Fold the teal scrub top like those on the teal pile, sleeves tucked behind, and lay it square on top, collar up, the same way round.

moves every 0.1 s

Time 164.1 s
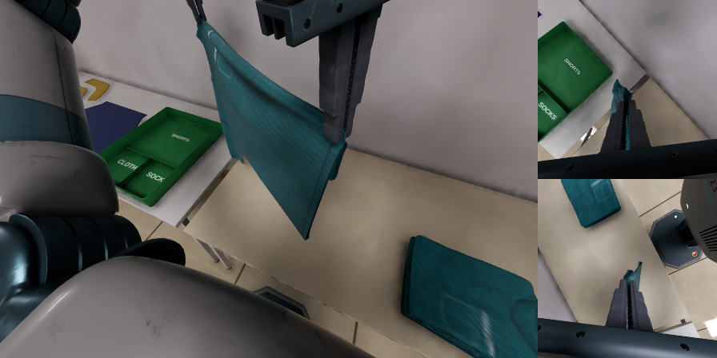C553 R526538298522597504414521453004e594475279 L450538434505594534586479547006e405515349 E525552

hold
hold
hold
hold
hold
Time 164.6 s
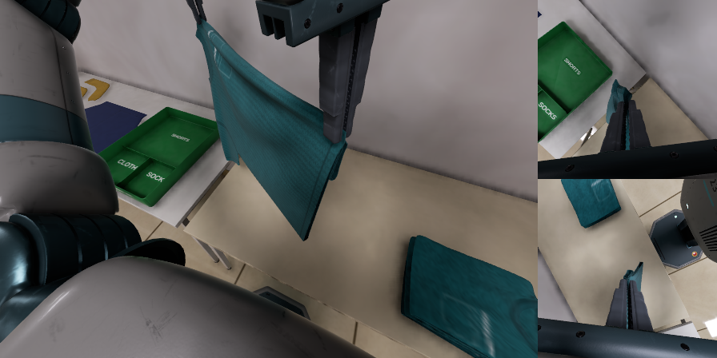C553 R526538298522597504414521453004e594475279 L450538434505594534586479547006e405515349 E525552

hold
hold
hold
hold
hold
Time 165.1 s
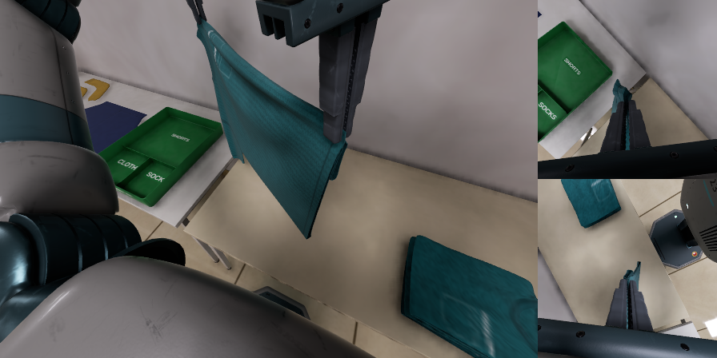C553 R526538298522597504414521453004e594475279 L450538434505594534586479547006e405515349 E525552

hold
hold
hold
hold
hold
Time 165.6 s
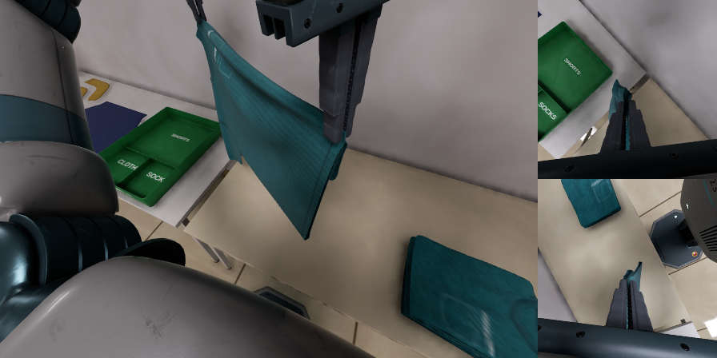C553 R526538298522597504414521453004e594475279 L450538434505594534586479547006e405515349 E525552

hold
hold
hold
hold
hold
hold
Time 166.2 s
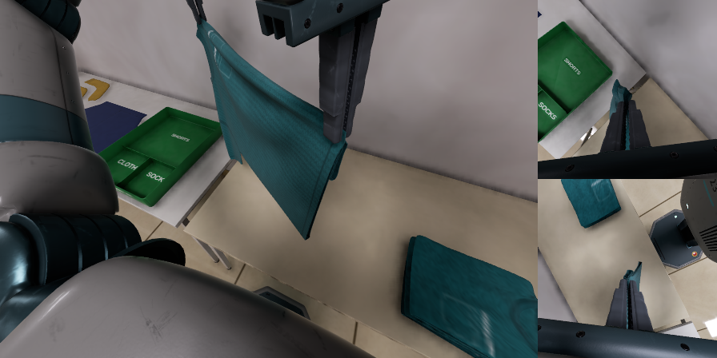C553 R526538298522597504414521453004e594475279 L450538434505594534586479547006e405515349 E525552

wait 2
R502499499
R504499500500499500500 L502499499501499500500
R507499502 L503499499
R510500503500498499500 L505499500501498500500
R514500505501498498500 L506498501501498499500
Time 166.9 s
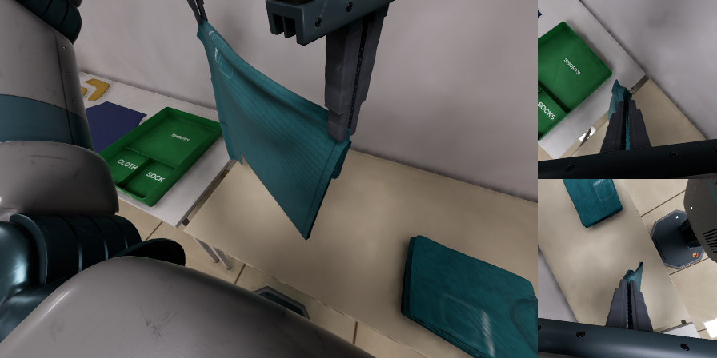C553 R528538300522597504415521452004e596476279 L451538434504594534585479548006e406515349 E525552

R518500507501498498500e509499494 L507498502501498498500
R521499510502497498500e511494488 L508499503501497497500
R524499512502497498500e512496488 L509499503501497497500
R526499513502496497500e514501492 L510499503502496497500
R529500515502496497500e515500491 L511499504502496497500
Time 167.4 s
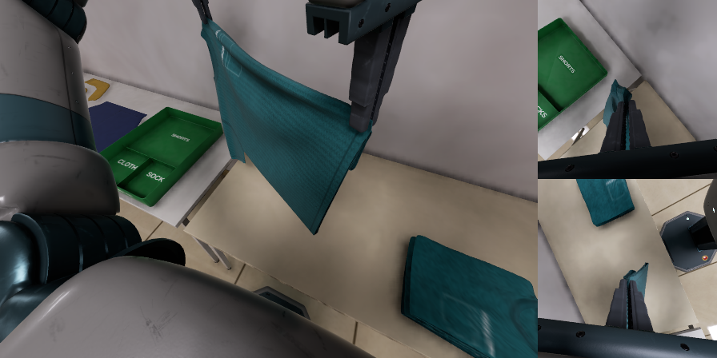C553 R537538305525597508418525448004e601474275 L455538436506593536582474552006e407515350 E525552

R532500517502496496500e515498488 L513500505502496497500
R534500519503496496500e517500489 L514499506502496496500
R536500520503495496500e519506493 L514499505502496496500
R538500521503495496500e521509495 L515498505503495496500
R540500522503494496500e519503489 L516499506503495496500
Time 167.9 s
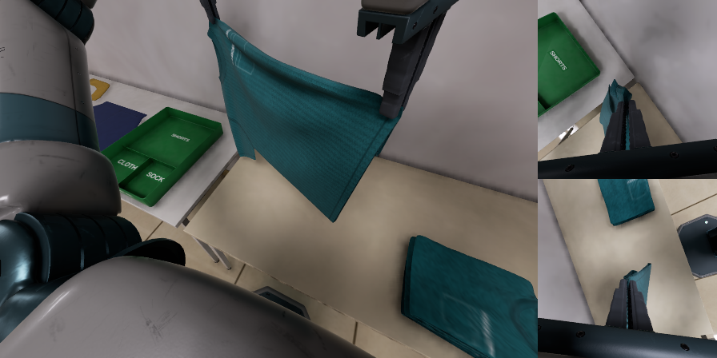C553 R550539313529595512423530444004e608475271 L459539439509592539577469555006e409516352 E525552

R542500524503494495500e518501487 L518500507503494496500
R543499525504494495500e519504488 L518500506503494495500
R543499526504494495500e521511493 L518499506503494495500
R545500528504494495500e523515496 L519499506504494495500
R546500529504494495500e523516497 L520499507504494495500
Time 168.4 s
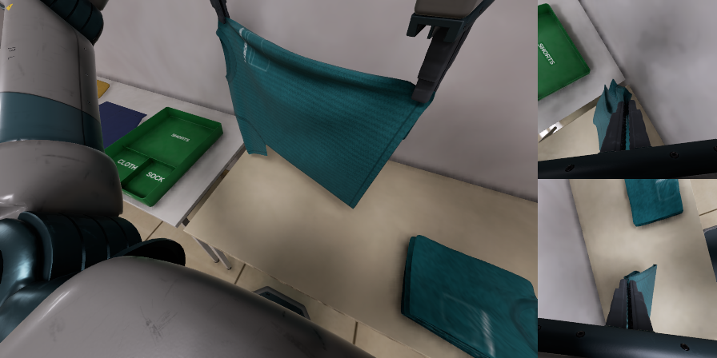C553 R570539326534592520431538439004e617478266 L468539443512589544569461561006e412517353 E525552

R547500530505493495500e523516496 L521500506504494495500
R547500530505493495500 L521500506504494495500
R547500530505493495500 L521499505504494495500
R547499531505494495500 L521499505504494495500
R546500531505493496500 L521499505504494495500
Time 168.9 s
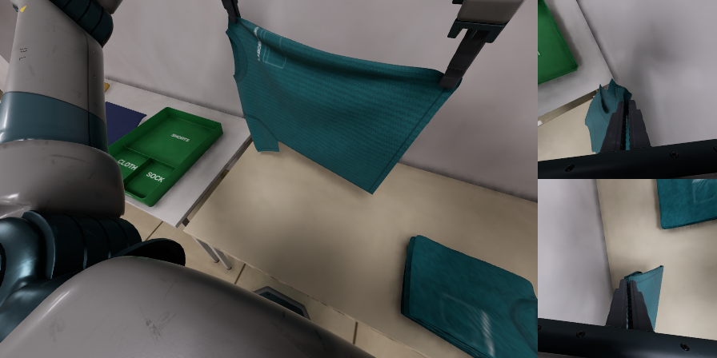C553 R589540340537588529439546435004e626485264 L476540446513586550560453564006e415518355 E525552

R547500532505493496500 L522500505505494496500
R546500532505493496500 L523499505505494496500
R546500532506494495500e515515496 L523499505505494496500
R544500532506493495500 L523499505504494495500
R544499531506493495500 L522500504504494496500
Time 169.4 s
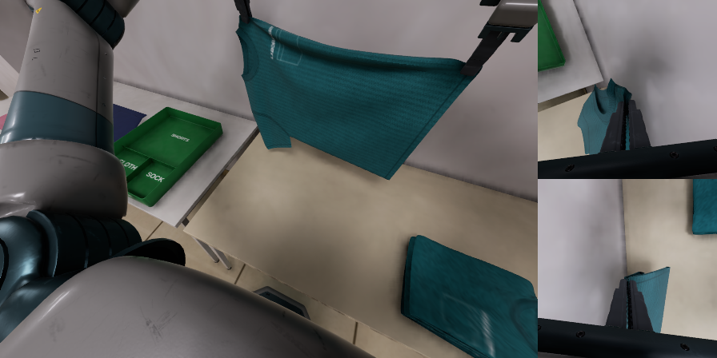C553 R608540355539584538449554433004e633491262 L485540449514582556551446566006e419519356 E525552

R542499531506493496500e515522502 L522499504505494496500
R542499531506494496500 L521499503505494496500
R540500531506494497500 L521499503505494496500
R539499530505494497500 L521499503505495496500
R537499528505494497500 L520499503504495497500e516499504
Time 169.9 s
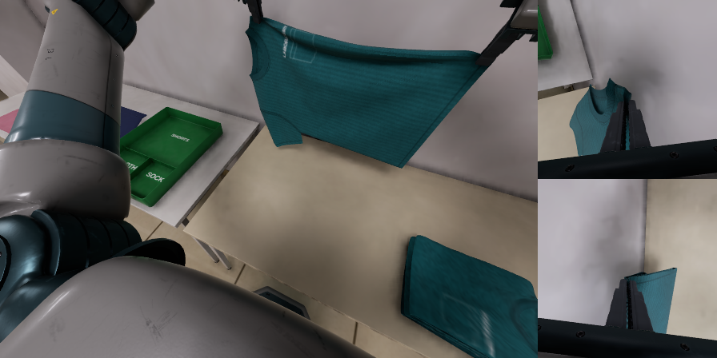C553 R625541368538580547457560433004e639499262 L494540451513577563543439566006e424520358 E525552

R535499527505495497500 L519499502504495497500e516498504
R532499526505495497500 L519499502504495497500
R531499525505495497500 L518500501504496497500
R528499523505495497500 L517500501504496498500
R527498522505495498500 L516500501504496498500
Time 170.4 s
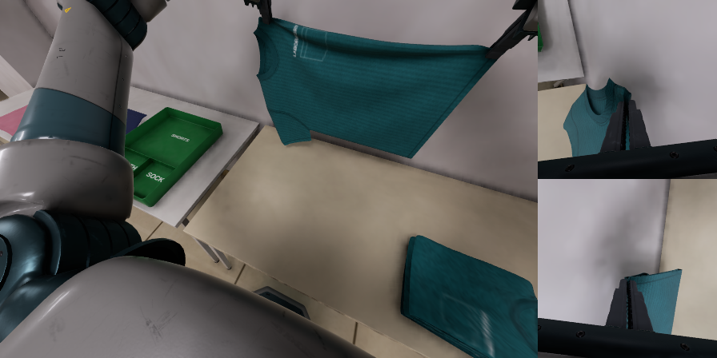C553 R638541380538575554465566434004e641505263 L502541453512573567536434566006e428519359 E525552

R524498520504496498500 L515499501503496498500
R522499518504497498500 L513498501503497498500
R519499515503497498500 L511498501503497498500
R516499513503497498500 L509499500
R513499511 L508499500502498499500
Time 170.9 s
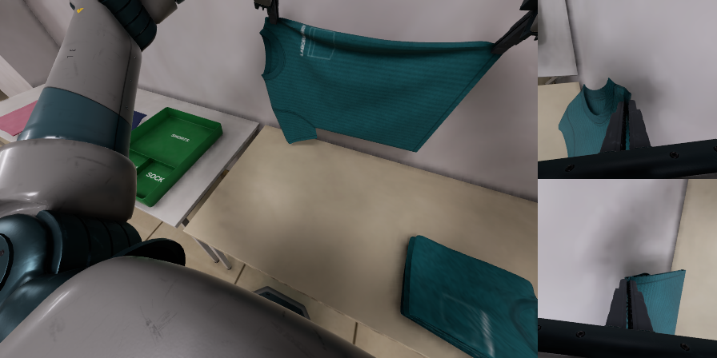C553 R647541387536572559469569435004e642509265 L507541454511570571531430564006e432520360 E525552

R511498509502498499500 L506499499502498499500
R508499506 L505499499
R505499503502499500500
L501498499
hold
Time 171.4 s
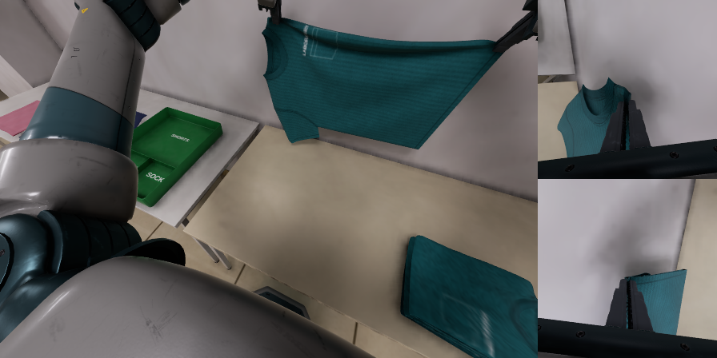C553 R650541390535571561470571436004e642510266 L509541454510569572530429564006e434520360 E525552

hold
hold
R500498499500500499500
hold
L498499498
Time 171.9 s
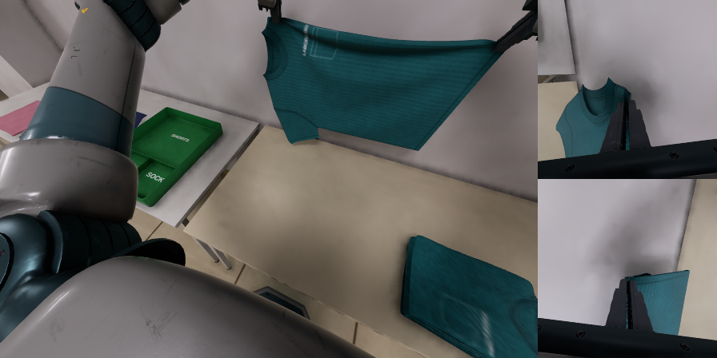C553 R650541390536571561471571436004e642510266 L509541454510569572530429564006e434520360 E525552

L497499498
hold
R499499498
hold
L499499499
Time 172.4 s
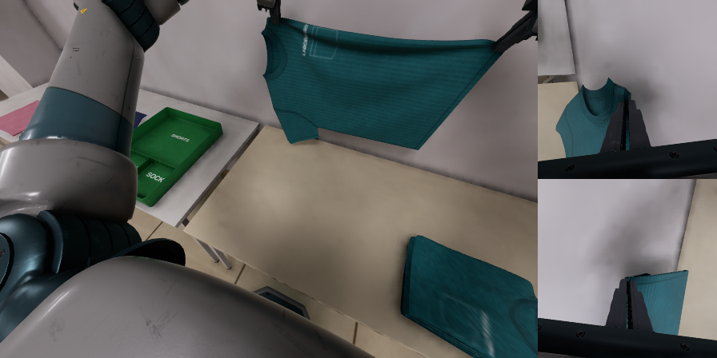C553 R650541390536570561471571436004e642510266 L508541454510569572530429564006e434520360 E525552

L499499499500499500500
hold
E495500
E474500
E447500
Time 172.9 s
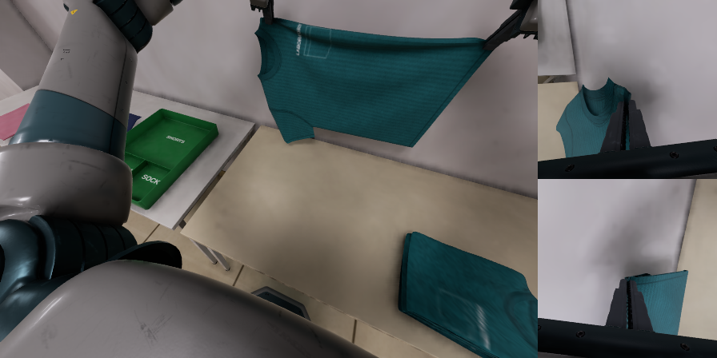C553 R642541397533571563474571434004e640510273 L497542454506569572526429566006e428520357 E522552

E426500
E426500
E448500
hold
hold
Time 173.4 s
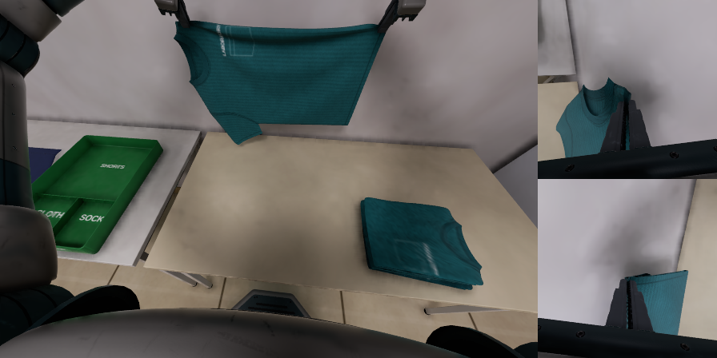C553 R588541429513571570494571430004e622510310 L433541443485569571506429570006e395520329 E505552

hold
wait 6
R500500497 L500500497
R500502495500500500500 L500502495499500500500
R500506491499500500500 L499506491
R500510487498500500500 L499509487498500500500
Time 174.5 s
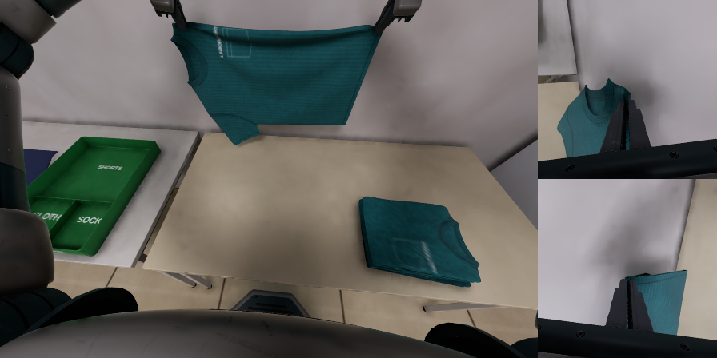C553 R587542429513571570494571429004e623511311 L432542441485570570506430571006e393520328 E505552

R499515482497500501500 L498514482497500500500
R498519478496500501500 L498518478496500500500e490504495
R498524473495500501500 L498523473495500500500
R498527469494500500500e512505492 L497527469494500501500
R498530465493500500500 L498531465493500501500
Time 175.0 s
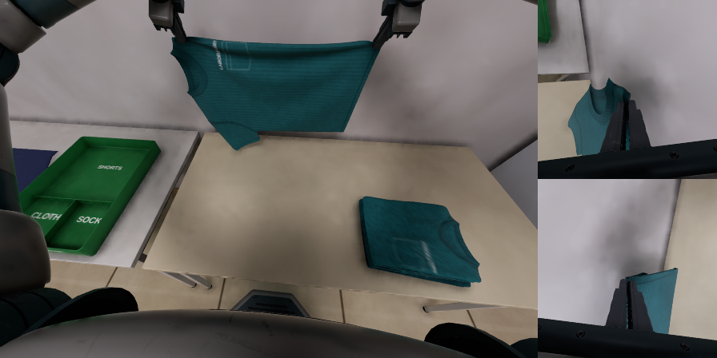C553 R586551420512575565494566426004e628513307 L431551433484573566506434575006e387522325 E505552

R497532463493500501500 L497533463493500501500
R496535462492500501500 L496534462493500500500
R496536462492499501500 L496534463493500500500
R497535462492499501500 L496535463492500500500
R497534462492500501500 L497535462492500500500e486511492
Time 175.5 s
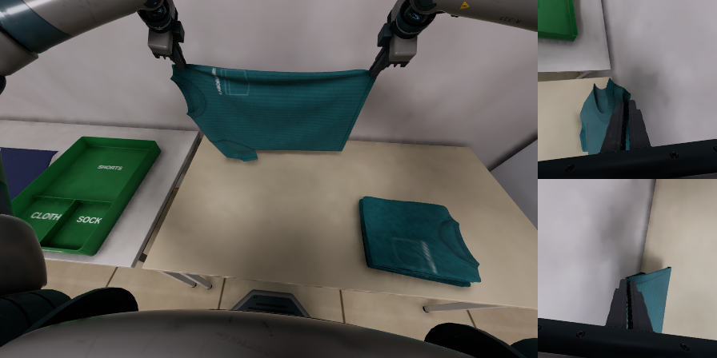C553 R585566405511581558494558419004e635516303 L430566418484579559507441581006e379528321 E505552

R497534462492500501500 L497534462492500500500e486510491
R497535462492500501500 L497534462492500500500e487509491
R497535462493500501500 L496535462492500501500
R497535462493500501500 L497535462492500501500
R497534462493500501500e509509494 L497535462493500501500
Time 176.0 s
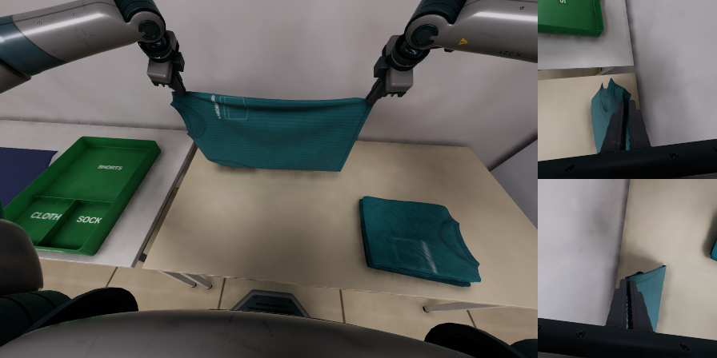C553 R584581390510586549493550414004e640521300 L429581402484585550507451587006e373533317 E505552

R497535462492500501500 L497534462493500500500
R497534462492500501500 L496534462493500500500
R497535462492500501500 L496534462492500500500
R497534462492500501500 L496534462492500500500
R497535462492500501500 L497534463492500500500
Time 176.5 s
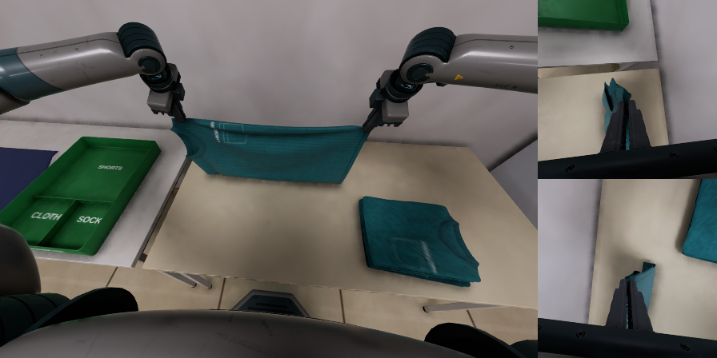C553 R582596374509591540492540409004e645526297 L427596387484590541507460591006e367539313 E505552

R497534462492500501500 L497534463492500500500e492512493
R497534462493500501500 L497534462492500501500e492509493
R497534462493500501500 L497534462493500501500
R497535462493500501500 L497534462493500501500
R496535462492499501500e503512499 L497535462493500500500
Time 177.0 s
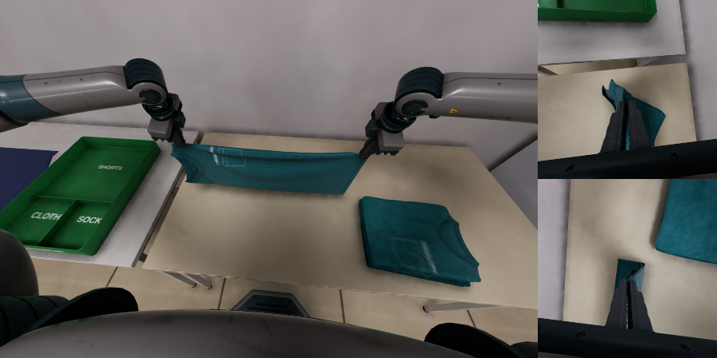C553 R581611359508595530492531405004e648533295 L426611371483593531508470595006e363544309 E505552

R497534463492499501500e503513499 L496534463492500500500
R497534463492500501500e502514500 L496535462492500500500
R497534462493500501500e503517499 L496534462492500500500
R497535462493500501500 L497534462493500500500
R497535462493500501500 L497534462493500501500
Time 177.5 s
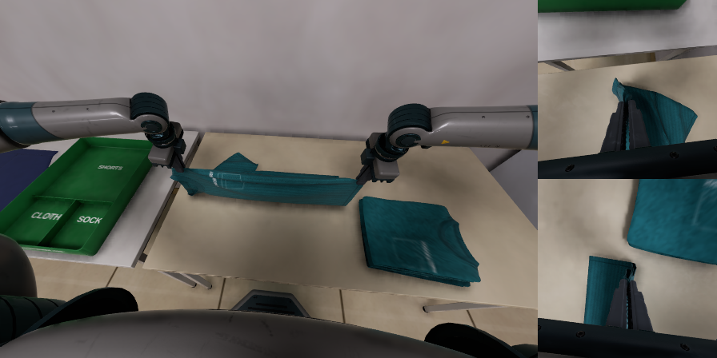C553 R580626343506598520492520402004e650539294 L425626356483596521508480598006e360550305 E505552

R496534462492500501500 L497534462493500501500
R497534462492500501500 L497534462492500501500
R497534462492500501500 L497534463493500500500
R497534462493500501500e501518500 L497534462493500500500
R497534462493500501500 L497534462493500500500
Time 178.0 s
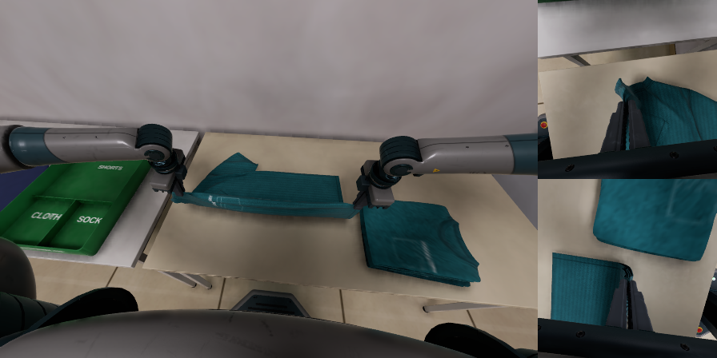C553 R578641328505599509492509401004e651547294 L424641340482598511508490599006e358557303 E505552

R497534462493500501500 L496534462493500500500e498514495
R497534462493500501500 L496534462493500500500e499513496
R497534462494500501500 L497534463494500500500
R497534463 L497534463
R497534463 L497534463
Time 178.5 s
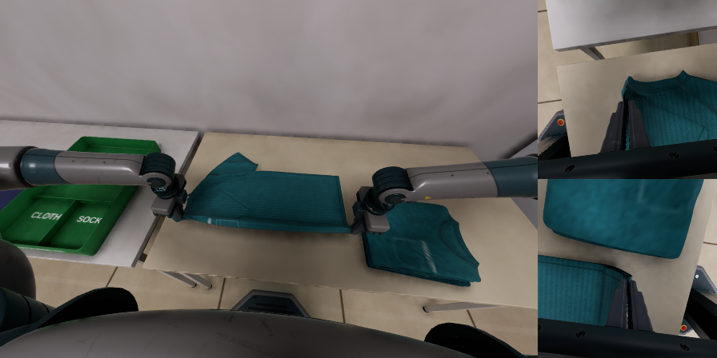C553 R577656313504600500492501400004e651557293 L422656325482598502508499600006e357563300 E505552

R497533464 L497533464499500500500
R497531466e500524496 L497531466
R497528469 L497528470
R497524474 L498524473
R498520478 L498520478
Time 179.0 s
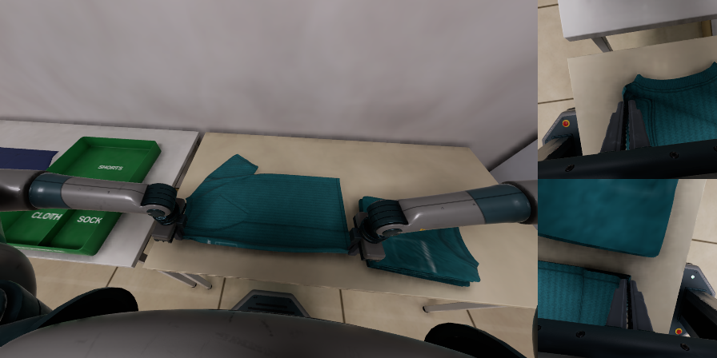C553 R576669299504600500492500400004e651568291 L421669312482598502508500600006e356571296 E505552

R499515483 L499515482
R499511487 L499510487
R500507491 L499506491
hold
hold
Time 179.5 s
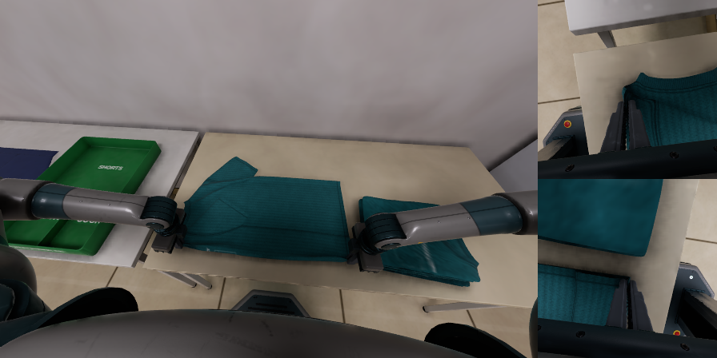C553 R576674294504600500492500400004e650572290 L421674307482598502508500600006e356574295 E505552

L500500499
L500500499
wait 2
R500499499500500500535 L500499499500500500536
R500498499 L500498499
R500497499 L500497499
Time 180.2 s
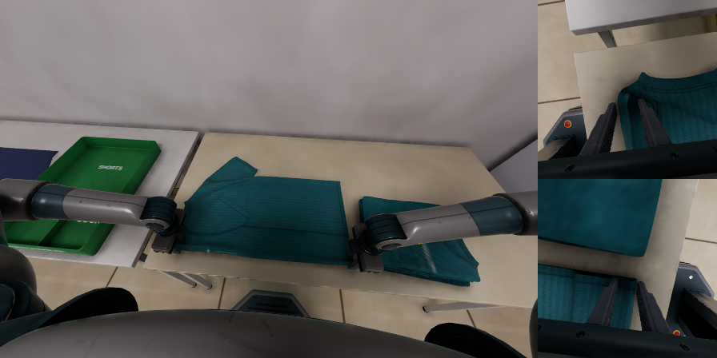C553 R576674294504600500492500400039e651572290 L421674306482598501508500600042e356574294 E505552

R500496499 L500496499
R500496499 L500496499
R500496499 L500496499
hold
R500497500 L501496500
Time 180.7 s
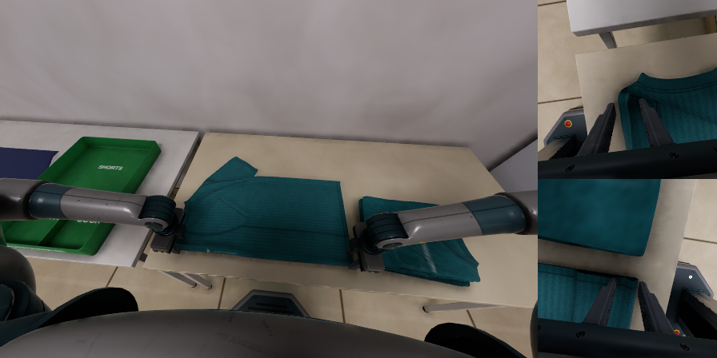C553 R576672294504600500492500400039e651572290 L421672306482598501508500600042e355573294 E505552

R500495500 L501495500
R500493500 L501493500
R500491501 L501491501
R500489502 L501489503
R501487505e501488503 L503487507500501499500
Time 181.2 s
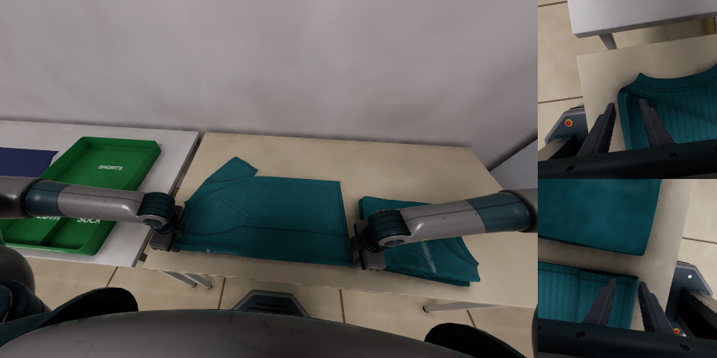C553 R576669295504600500492500400039e651570290 L421669307482598501508500600042e355572294 E505552

R501486508 L504485511
R501484512 L507484516
R501483516500500501500 L509483521500501499500
R502483522 L512483528500501499500e510490518
R503484527 L514483534500502498500e513488521
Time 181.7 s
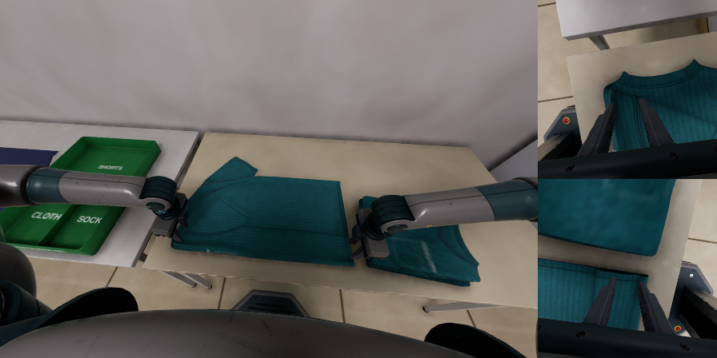C553 R576663302503600500492500400039e652564291 L424663316484599502510500600042e356569298 E505552

R503485531 L517485539500502498500
R503486535 L518486544499502498500
R504488538e495483510 L519488548499502498500
R504489540 L521489551500502497500
R504491543500500501500 L522491554500503497500
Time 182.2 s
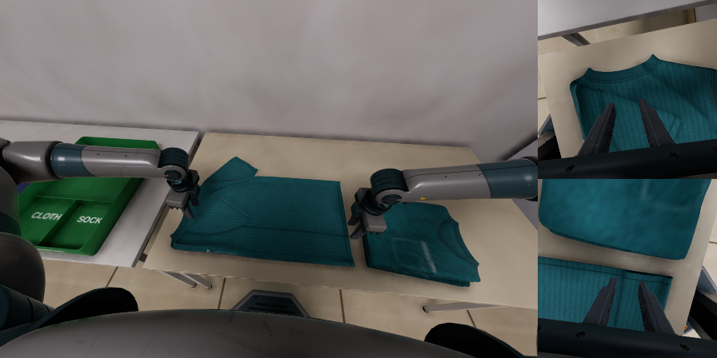C553 R578658317503600500492500400039e650557294 L432658336487599501513501599042e363565308 E505552

R504492545 L523492556500503497500
R504494546 L524493558500503497500e529497530
R504495546 L525494559501503497500e531497530
R504497547 L524497560501503497500e534499530
R504498547501500501500 L524498560501503497500e534500528
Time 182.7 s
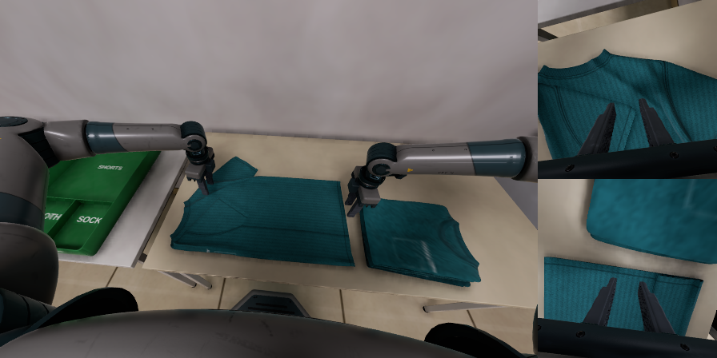C553 R579656337502600499492499400039e646554299 L442656361491600500517501598042e375564320 E505552

R504500547 L524500559500503497500
R504501546 L524501558500503497500
R504502545e482501519 L523503556500503497500
R504504543e482503518 L522505554501503497500
R504506540e482504518 L521506551501502497500
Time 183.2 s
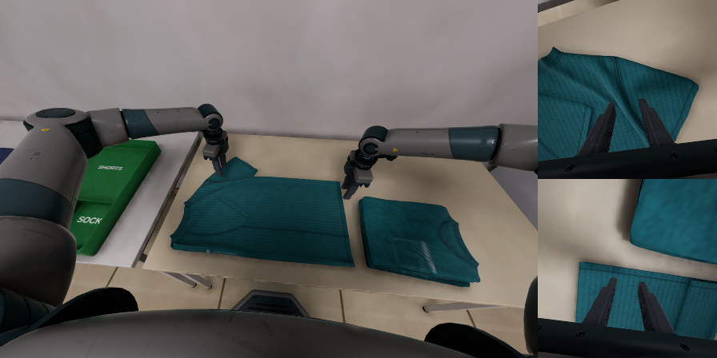C553 R580657354501600499492499400039e640554305 L451657383495600499521502598042e391566331 E505552

R504508538501500501500e482507517 L519508548501502498500
R503509535 L517510544501502498500
R503509532 L516509540501502498500
R502511527 L514511534501502498500
R502512522 L511513528
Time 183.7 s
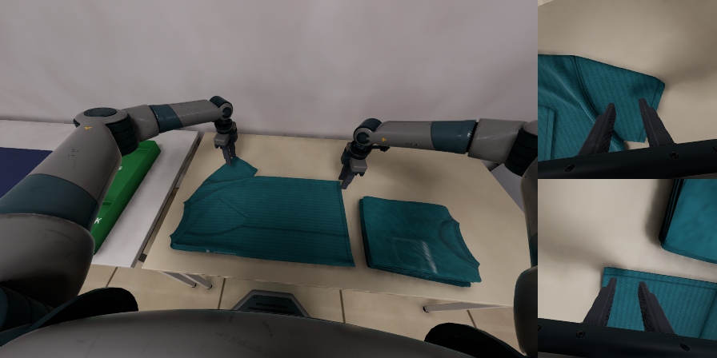C553 R582661370500600499492499400039e633557311 L458661403499600499524501597042e408570338 E505552

R501511518 L508513522501501499500
R501511513 L506512516
R500510508 L504511510
R500509505 L503509506501501500500
R500507502 L501507503
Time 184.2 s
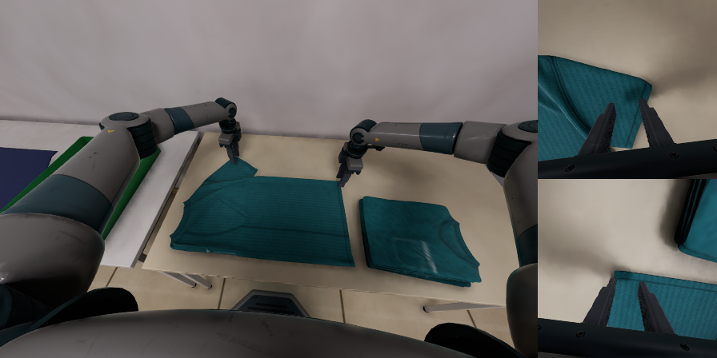C553 R582666375500600500492500400039e629561314 L461666409500600499525501597042e417574340 E505552

R500506501 L500506501
R500504500 L500504500
hold
L500501499
hold
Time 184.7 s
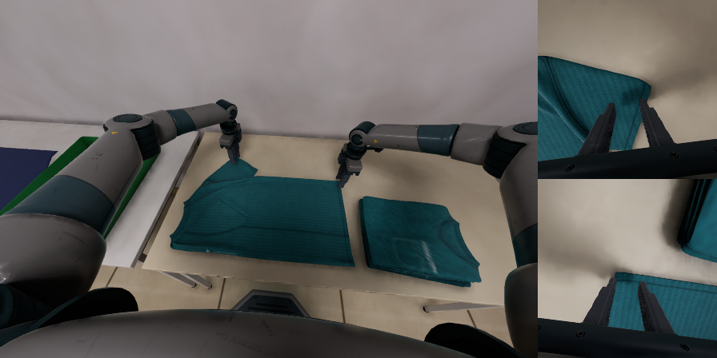C553 R582668376500600500492500400039e628562314 L461668410500600500526500597042e418575340 E505552

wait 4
R499499499
R498499499
hold
hold
hold
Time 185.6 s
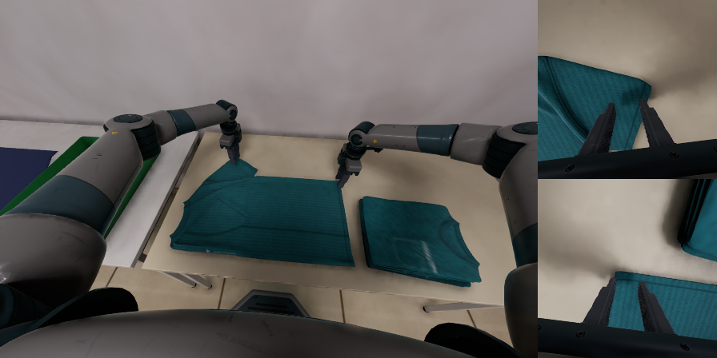C553 R582668376500600500492500400039e628562315 L461668410500600500526500597042e419575340 E505552

R499501499 L499501499
R499503499 L498503500
R500507499 L497507501e510503501
R500510498 L497510502
R500513497 L496512502
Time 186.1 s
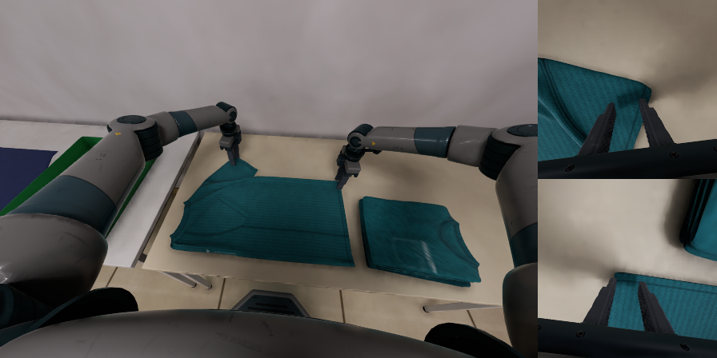C553 R582671376500600500492500400039e628563315 L460671411500600500526500597042e420576340 E505552

R500513497 L497513501
R500511498 L497510501
R499508499 L497508501
R499506499 L498506500
R499506498 L499506499
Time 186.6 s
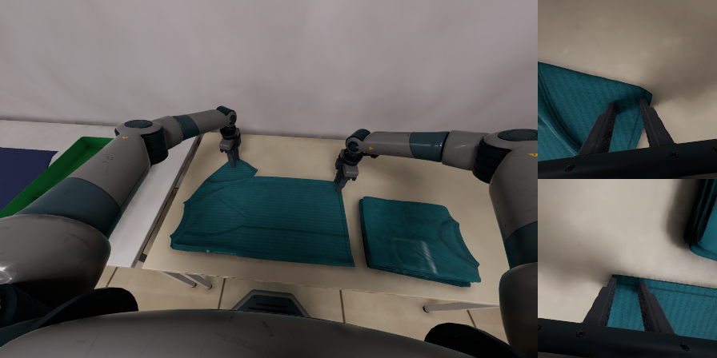C553 R582675375500600500492500400039e627566315 L459676412500600500526500597042e422579340 E505552

hold
R500502498500500500494 L499502498500500500494
R500501498
R500501497500500500493 L499502498500500500493
R500501497 L499502497
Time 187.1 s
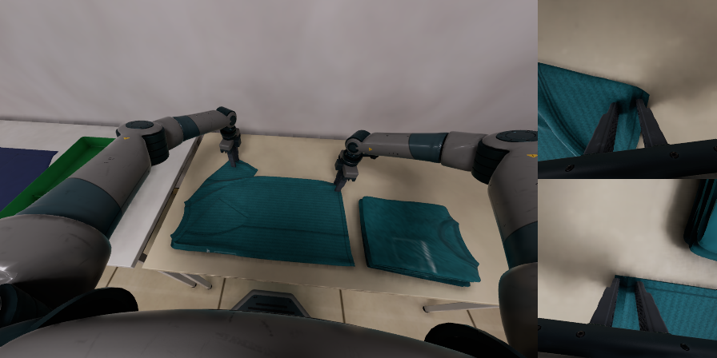C553 R582676375500600500492500400029e626567315 L459676412500600500525500597032e423580340 E505552

R500501496500500500496 L499502496500500500495
hold
R500501496500500500496 L499502496500500500495
R500501496
R500501496500500500494 L498502496500500500495
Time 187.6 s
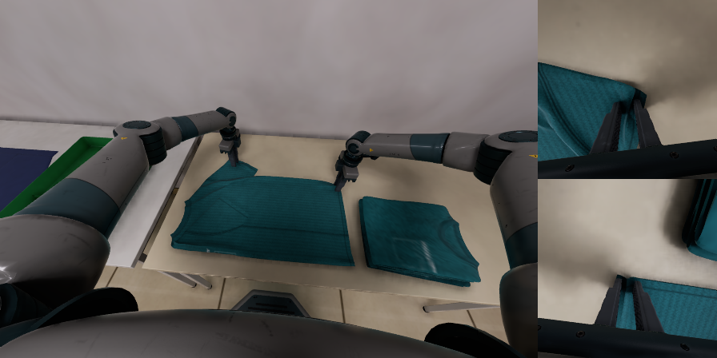C553 R582676374500600500492500400016e627567315 L459676411500600500526500597019e421579340 E505552

R499501495
R500501496500500500497 L499502496500500500494
R500501496
R500501496500500500496 L499502496499500500496
R499501495
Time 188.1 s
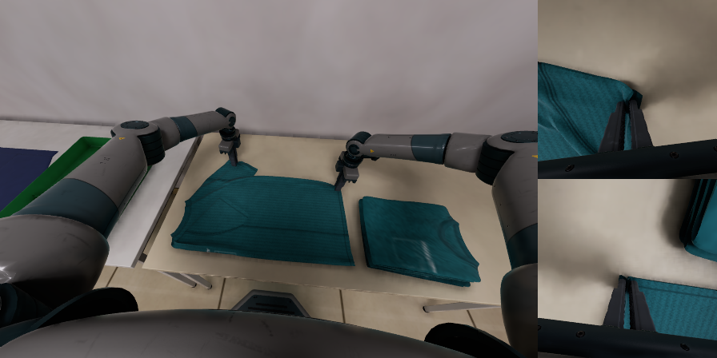C553 R582676373500600501492501400008e628567314 L459676411500600500525500597009e420579339 E505552

R499501495500500500497 L499502496499500500497
L499502496500500501500
R500501496 L498502496
R500501496
R500501495 L498502496
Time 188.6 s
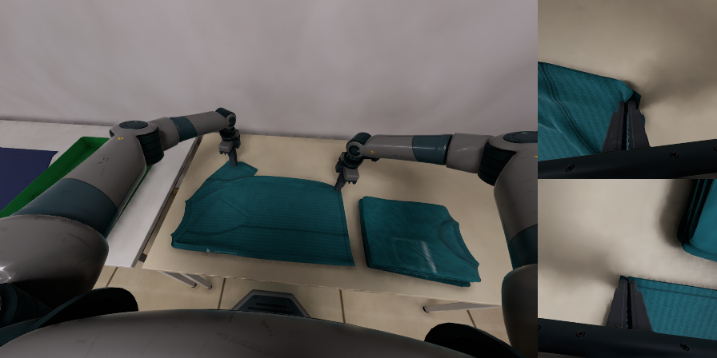C553 R581676372500600501492501400003e628567314 L459676410500600500525500597004e419579339 E505552

hold
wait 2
L499501497
R500500497 L499499497
R500498497 L499496495
R500496496501500500500 L498492494500500500500
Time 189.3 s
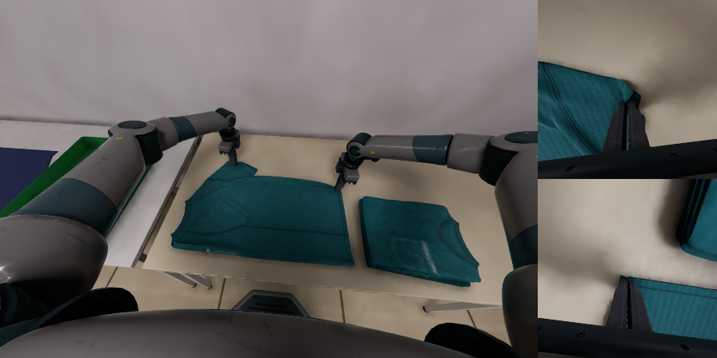C553 R581676372500600501492501400003e629566313 L459675409500600500525500597004e419579339 E505552

R500493495 L498486493
R500490495502500499500 L498482492
R499488495503500499500 L499478489501501500500
R499486494503500499500 L499476487
R499485492503500500500 L499472484e479481496
